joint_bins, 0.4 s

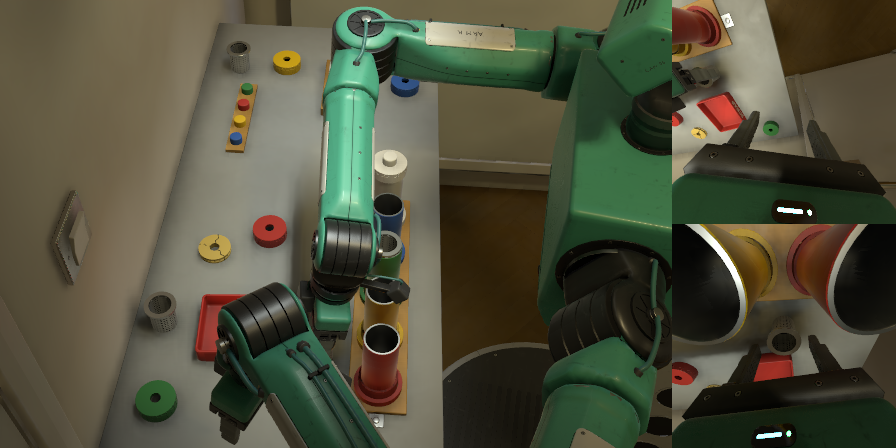R joints 93 -6 -97 96 -98 82 -94, 445 191 68, 17 5 -98, -30 95 0, 70. L joints 121 79 -105 121 98 -91 28, 475 399 210, 17 -4 -99, 25 97 0, 71. Torso joints 543. Camera 267 815 1085, 15 -63 -76, -97 -24 1

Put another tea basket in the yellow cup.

127 128 126 127 127 127 128 163 128 128 128 128 128 128 128 163 128
